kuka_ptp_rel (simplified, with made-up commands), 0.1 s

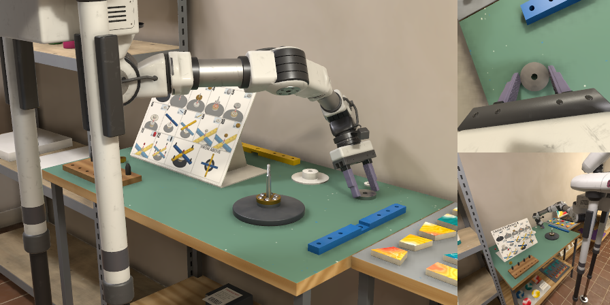R joints 35 92 -121 64 81 -81 -49, 849 -194 18, -7 -50 -87, -99 15 -1, 57. Torso joints 688. Base. Camera -483 -1117 603, 65 70 -29, 73 -68 -2

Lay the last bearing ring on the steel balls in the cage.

PTP_REL {A1 0.67, A2 1.63, A3 0.19, A4 2.09, A5 0.81, A6 -0.59, A7 0.63}
GRIP(44.9)
